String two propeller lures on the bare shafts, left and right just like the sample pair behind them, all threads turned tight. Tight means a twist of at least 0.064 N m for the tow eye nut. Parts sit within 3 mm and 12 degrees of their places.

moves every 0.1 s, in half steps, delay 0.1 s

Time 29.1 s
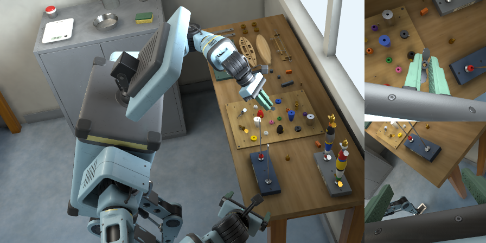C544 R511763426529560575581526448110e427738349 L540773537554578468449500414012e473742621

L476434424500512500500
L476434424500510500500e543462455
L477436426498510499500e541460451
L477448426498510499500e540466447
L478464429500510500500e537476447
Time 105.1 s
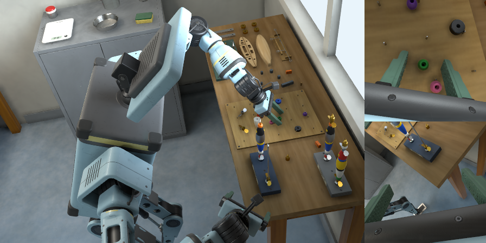C544 R511763426529559575581526448110e427739349 L555809556561578484474500403051e477733618

L499500502500500500497
hold
L500500500500500500497
Le498494499
L500500500500500500497
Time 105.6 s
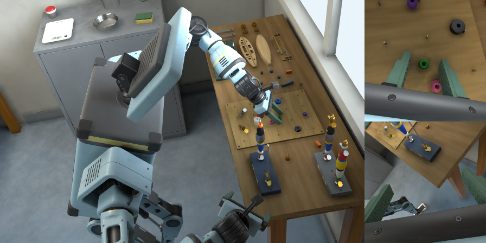C544 R511763426529559575581526448110e427739349 L555809557560578484474500403045e477733618

hold
L497506500500500500497
hold
L500498500500500500497
hold
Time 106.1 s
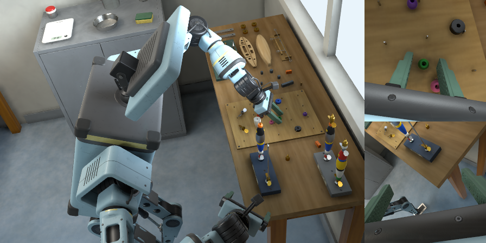C544 R511763426529559575581526448110e427738349 L555809557561578484474500403036e476732618

L501500498500500500497
hold
L500500500500500500497
hold
L500500500500500500496
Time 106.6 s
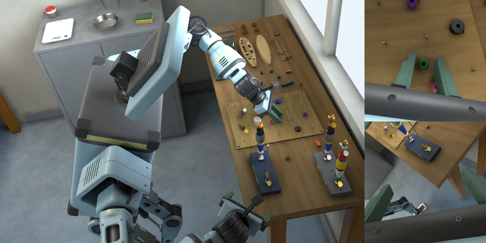C544 R511763426529560575581526448110e427738349 L555809556561578484474500403030e477732618

hold
L500500500500500500496
hold
L500500500500500500496
hold
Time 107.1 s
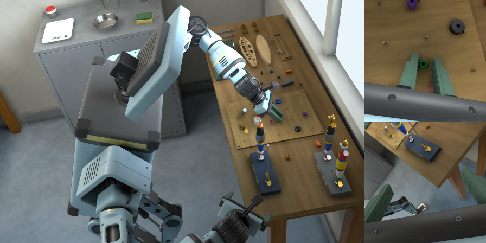C544 R511763426529560575581526448110e427738349 L555809556561578484474500403018e477732618

L500500500500500500496
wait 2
L500498500
L500480500500500500496
L498456496
L495440478e498466499
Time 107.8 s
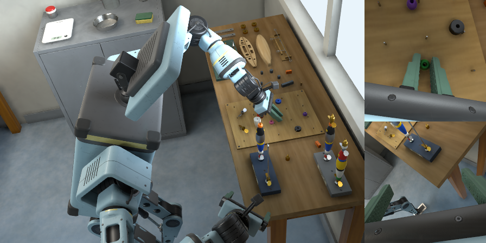C544 R511763426529560575581526448110e427738349 L555808556561578484474500403016e476731618

L489434456e509464489
L484432436e516462480
L482432427500500500500e521460471
L481428424
L480434423
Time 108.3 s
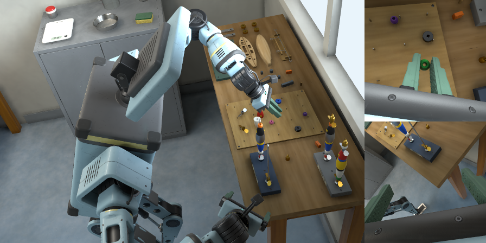C544 R511763426529559575581526448110e427738349 L551790544561578484474500403016e479722614

L480436425
Re501500498 L481428424e523454455
L480430423e523454449
L480432425e520454447
L481428424e516452444
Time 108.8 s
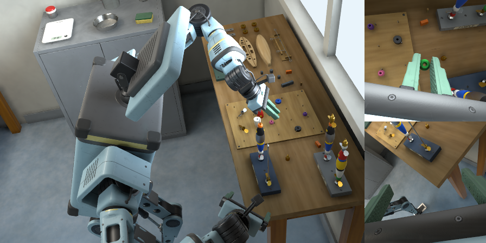C544 R511763426529560575581526448110e427738349 L545773524560578484474500403016e485711603

L481434424e516458441
L478440419e516460436
L476448414498500499500e513460429
L476460409
L476468404
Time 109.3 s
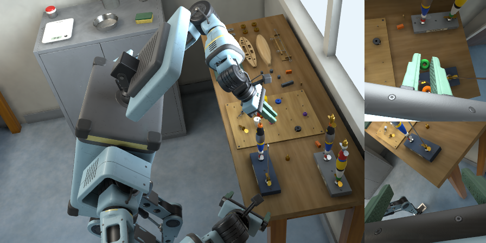C544 R511763426529560575581526448110e427738349 L539756503561578484474500404016e489699586

L477482407
L476492414e509484418
L481498434
L488498454
L493502477
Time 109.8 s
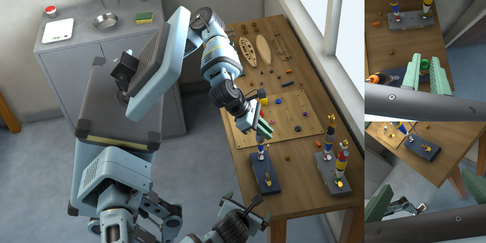C544 R511763426529559575581526448110e427738349 L532751480561578484474500403016e491695565

hold
hold
hold
L501512498
L501526498
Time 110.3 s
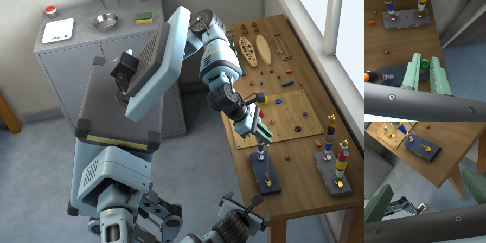C544 R511763426529560575581526448110e427738349 L531751477561578483474500404016e492695562

L500534500
L502540501
L500558500e510520490
L500576500
L500586500
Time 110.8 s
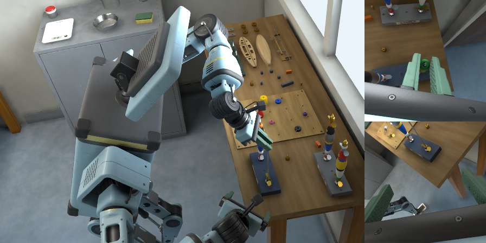C544 R511763426529560575581526448110e427738349 L531761477561578483474500404016e494699561

L500592500
L500592500e518546481
L500590500
L500586500
L500578500501500498500
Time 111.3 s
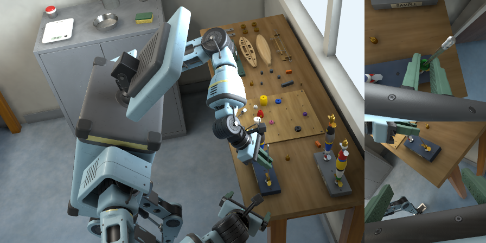C544 R511763426529560575581526448110e427738349 L531786477561578483474500403016e499712557

L499564502e508540486
L500544500e504526488
L500520500e501508496
hold
hold
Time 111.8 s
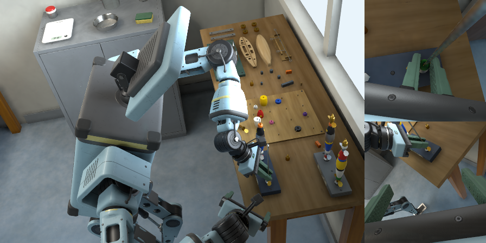C544 R511763426529560575581526448110e427738349 L531800477561578484474500403016e501721554

hold
L500500500500500500521
hold
hold
hold
L497498500
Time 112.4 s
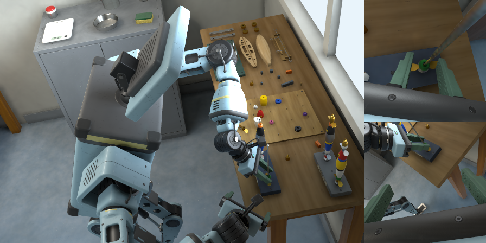C544 R511763426529560575581526448110e427738349 L531800477561578484474500403037e501721554

L478490505
L458480515
L446478536
L442482556e494474546
L449490577e492476565
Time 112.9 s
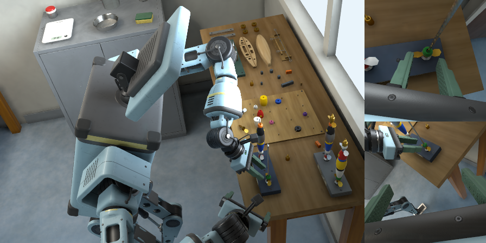C544 R511763426529559575581526448110e427738349 L524797481561577484474500403037e501718557

L462496593e488484580
L475502598e483490592
L489502601e475490598
L501502601500500503500e466494603
L513500600e456494606
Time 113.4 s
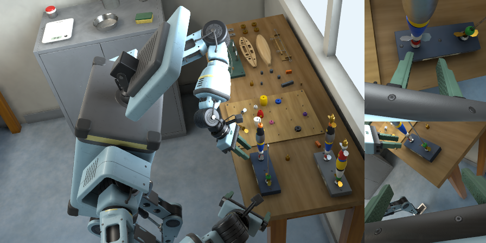C544 R511763426529559575581526448110e427738349 L515795505561577484474500403037e497714579

L520500600e447510611
L524498598e436538623
L523504600e426550618
L524502601e416544609
L520502593e416542589
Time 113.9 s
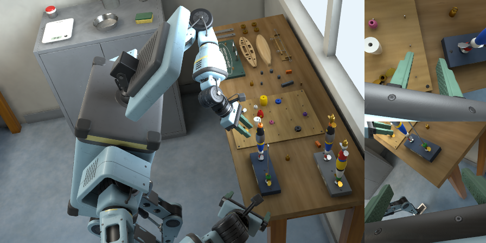C544 R511763426529559575581526448110e426738349 L521795532561578483474500404037e482720610

L519498582e424536567
L516502564
L511502544
L505500522
hold
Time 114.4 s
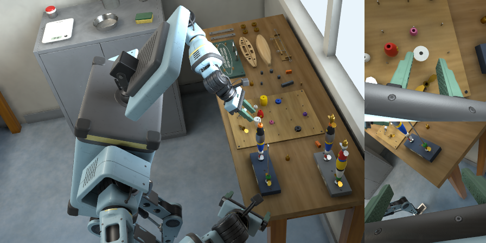C544 R511763426529560575581526448110e426738349 L526796551561578483474500404037e464727627

hold
hold
L519514495
L533528491
L527532491
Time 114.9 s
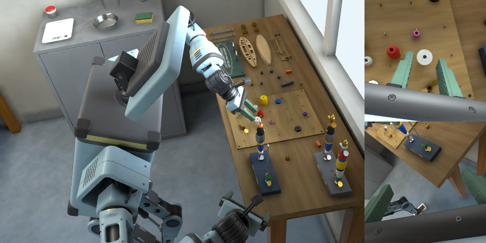C544 R510763426529560575581526448110e427738349 L529797551561578484474500403037e465728627

L511528496
L502516501
hold
L500500500
hold
L498500499500500500496
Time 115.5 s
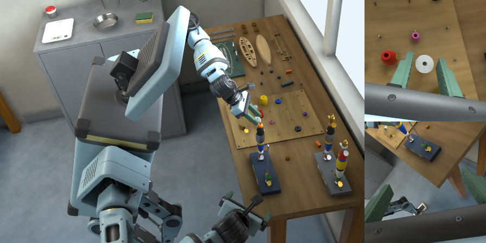C544 R511763426529560575581526448110e427738349 L531802551561578484474500403037e468730625

hold
L500500500500500500496
L502500501500500500496
L500500500500500500496
L500500500500500500496
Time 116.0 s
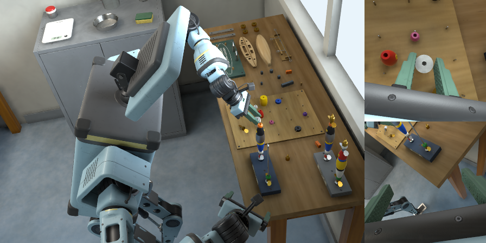C544 R511763426529560575581526448110e427738349 L531802550561578484474500403029e468730625

L500500500500500500496
L500500500500500500496
hold
L500500500500500500496
L500496500
L501476498
L499450492e496468502
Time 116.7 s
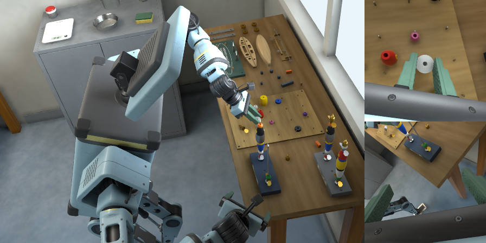C544 R511763426529560575581526448110e427738349 L531801550561578484474500403025e468730625

L494432472
L487426449
L484420431
L480422425e542448454
L480422423e538438446
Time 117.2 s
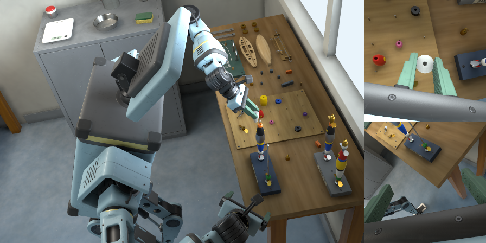C544 R511763426529560575581526448110e427738349 L528783539561578484474500404025e472721620

L480422423
L480426423
L481420424
L481422424e521438429
L483424422e515436427
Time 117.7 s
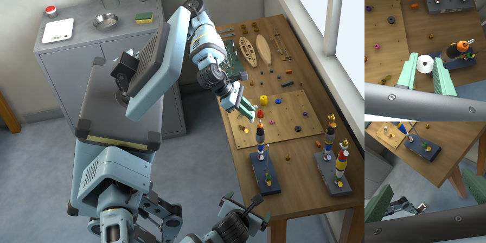C544 R511763426529560575581526448110e427738349 L522762519561578484474500404025e481705604

L491428416
L501436409
L518450404
L533466404e524482406
L545482408498500499500e522492408
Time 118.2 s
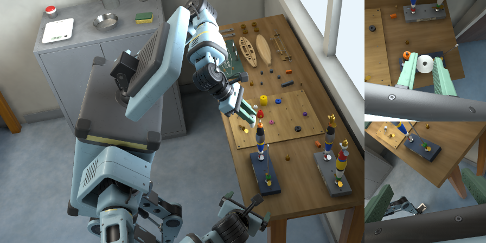C544 R511763426529560575581526448110e427738349 L521745495560578484474500404025e486692582

L550492417e520502414
L541500438
L530502460
L515500481
hold
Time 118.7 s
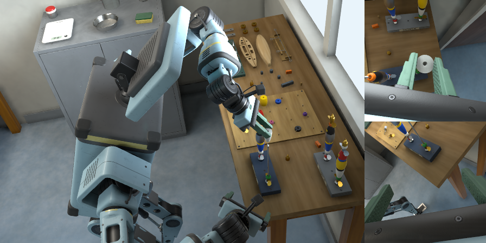C544 R511763426529560575581526448110e427738349 L531744477560578483474500404025e490692563

hold
hold
hold
hold
L498512499
L497524498
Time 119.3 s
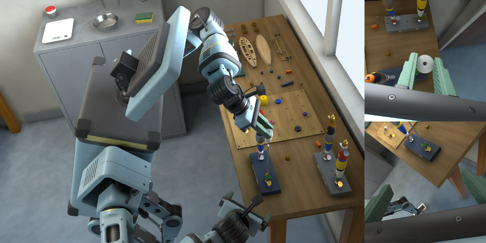C544 R511763426529560575581526448110e427738349 L531744477561578483474500404025e490693562

L498530499
L500534500
L499550502e508514493
L499568502
L500580500
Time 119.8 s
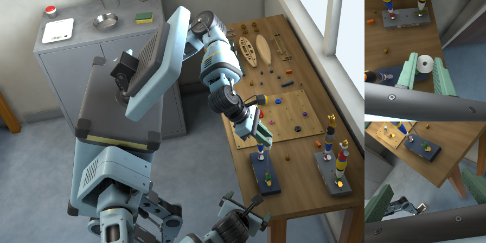C544 R511763426529560575581526448110e427738349 L531755477561578483474500404025e492696561

L500586500
L500588500e518540487
L498588499
L498582499
L500578500
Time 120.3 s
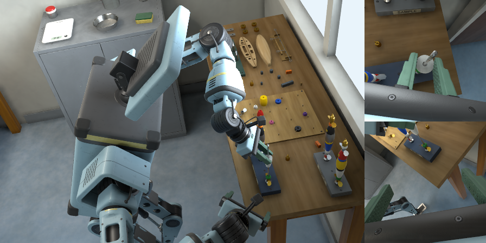C544 R511763426529560575581526448110e426738349 L531778477561578483474500403025e497707558

L500556500e508528486
L500538500e505516491
L500518500
hold
L500500500
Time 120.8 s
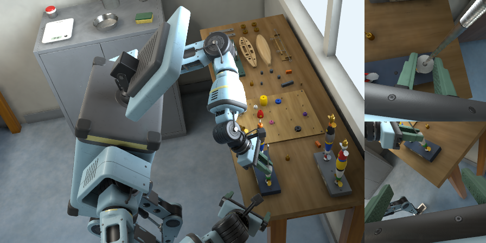C544 R511763426529560575581526448110e427738349 L531789477561578483474500403025e500714556

hold
L500500500500500500510
hold
hold
hold
L500494500
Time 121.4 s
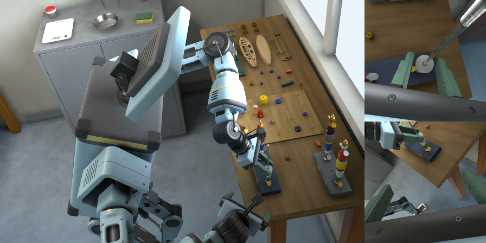C544 R511763426529560575581526448110e427738349 L531789477561578483474500403035e500715556

L499472502
L495448506
L476442524500494500500
L452450544500490500500e482454529
L434472563500486500500
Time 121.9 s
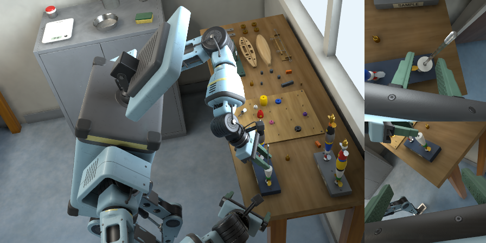C544 R511763426529559575581526448110e427738349 L529780479561578484475500403035e498709559

L423490574502484501500
L418498578502484501500
L419502579500484500500e487482533
L425504584500480500500e487482533
L440508588500478500500
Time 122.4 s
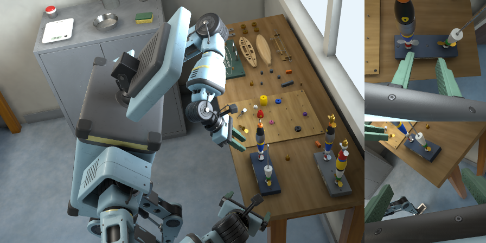C544 R511763426529559575581526448110e427738349 L509776498563578493488500401035e494702570

L485520590502476501500
L535526584502476501500
L574530567502478501500e491524559
L594528549500482500500e492520542
L601526540500484500500e496524530
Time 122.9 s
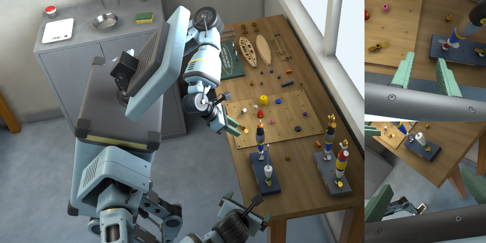C544 R511763426529560575581526448110e427738349 L511781520563578506509500400035e492705584

L601526540500484500500e500524523
L602528543500484500500
L601526540501484498500
L601528540501484498500e510526497
L601526537500484500500e513526487
